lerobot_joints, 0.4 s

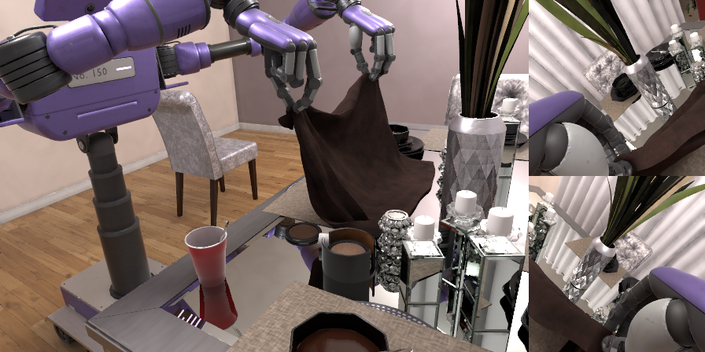R joints 103 9 -75 78 61 -85 54, 889 59 372, 5 0 -100, 98 21 5, 0, tips 30 71 215, 41 99 219, 11 96 218, -18 75 98, -39 73 89. L joints 103 61 -75 84 83 -73 12, 890 577 372, 5 0 -100, -98 21 -5, 3, tips 30 -69 215, 41 -100 218, 11 -98 217, -18 -75 98, -39 -73 89. Torso joints 391. Camera 1415 -779 568, -57 74 -37, 81 58 -8
{"right_j1.pos": 102.9, "right_j2.pos": 9.5, "right_j3.pos": -74.8, "right_j4.pos": 78.2, "right_j5.pos": 60.8, "right_j6.pos": -85.0, "right_j7.pos": 54.3, "right_grip.pos": 0, "right_thumb_x.pos": 30.3, "right_thumb_y.pos": 71.3, "right_thumb_z.pos": 215.4, "right_index_x.pos": 41.4, "right_index_y.pos": 99.4, "right_index_z.pos": 219.0, "right_middle_x.pos": 10.6, "right_middle_y.pos": 96.3, "right_middle_z.pos": 218.2, "right_ring_x.pos": -17.8, "right_ring_y.pos": 75.0, "right_ring_z.pos": 98.1, "right_little_x.pos": -38.7, "right_little_y.pos": 73.3, "right_little_z.pos": 89.3, "left_j1.pos": 103.0, "left_j2.pos": 61.0, "left_j3.pos": -75.4, "left_j4.pos": 84.2, "left_j5.pos": 83.2, "left_j6.pos": -72.7, "left_j7.pos": 11.6, "left_grip.pos": 2, "left_thumb_x.pos": 29.5, "left_thumb_y.pos": -69.4, "left_thumb_z.pos": 215.2, "left_index_x.pos": 40.7, "left_index_y.pos": -99.6, "left_index_z.pos": 218.4, "left_middle_x.pos": 10.7, "left_middle_y.pos": -98.3, "left_middle_z.pos": 217.5, "left_ring_x.pos": -17.7, "left_ring_y.pos": -74.9, "left_ring_z.pos": 98.1, "left_little_x.pos": -38.6, "left_little_y.pos": -72.9, "left_little_z.pos": 89.2, "t1.pos": 391.3}

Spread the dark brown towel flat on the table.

{"right_j1.pos": 108.2, "right_j2.pos": 10.5, "right_j3.pos": -71.0, "right_j4.pos": 78.7, "right_j5.pos": 66.5, "right_j6.pos": -91.7, "right_j7.pos": 52.7, "right_grip.pos": 0, "right_thumb_x.pos": 29.2, "right_thumb_y.pos": 92.2, "right_thumb_z.pos": 207.5, "right_index_x.pos": 38.8, "right_index_y.pos": 87.1, "right_index_z.pos": 214.8, "right_middle_x.pos": 9.9, "right_middle_y.pos": 85.4, "right_middle_z.pos": 212.9, "right_ring_x.pos": -17.4, "right_ring_y.pos": 75.0, "right_ring_z.pos": 97.6, "right_little_x.pos": -37.2, "right_little_y.pos": 72.4, "right_little_z.pos": 90.0, "left_j1.pos": 110.5, "left_j2.pos": 59.4, "left_j3.pos": -74.7, "left_j4.pos": 83.8, "left_j5.pos": 85.9, "left_j6.pos": -82.3, "left_j7.pos": 13.1, "left_grip.pos": 0, "left_thumb_x.pos": 29.4, "left_thumb_y.pos": -88.8, "left_thumb_z.pos": 208.1, "left_index_x.pos": 38.8, "left_index_y.pos": -88.4, "left_index_z.pos": 214.2, "left_middle_x.pos": 10.2, "left_middle_y.pos": -89.1, "left_middle_z.pos": 213.1, "left_ring_x.pos": -17.4, "left_ring_y.pos": -74.9, "left_ring_z.pos": 97.6, "left_little_x.pos": -37.1, "left_little_y.pos": -72.1, "left_little_z.pos": 89.9, "t1.pos": 393.8}
